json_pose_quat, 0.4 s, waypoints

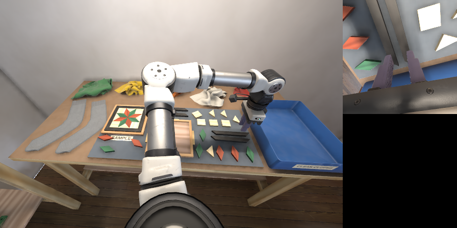R 650 -296 89, 0 1 -100, 100 -9 0, 25. Base. Camera 251 4 547, 71 4 -71, 5 -100 0
{"arm": {"position": [0.650, -0.296, 0.089], "rotation": [0.002, -0.739, -0.674, -0.002], "gripper": 0.025}, "base": [0.000, 0.000, 0.000]}

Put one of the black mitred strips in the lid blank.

{"arm": {"position": [0.658, -0.303, 0.033], "rotation": [0.002, -0.718, -0.696, -0.002]}}
